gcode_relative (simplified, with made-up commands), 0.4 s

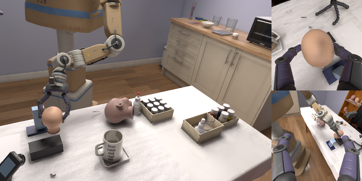R 382 -111 448, -26 87 -41, 95 31 7, 126, tips 0 -74 146, 0 74 147. L 547 271 141, 70 22 -68, 31 -95 0, 73, tips 0 47 146, 0 -43 147. Camera 1094 707 676, -84 -17 -51, -26 96 11

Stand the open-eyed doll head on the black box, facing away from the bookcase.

T1 G91 G1 X0.4 Y-0.9 Z-0.2
T2 G91 G1 X49.0 Y-2.9 Z-2.1 A-0.2 B0.3 C13.4 S58.1
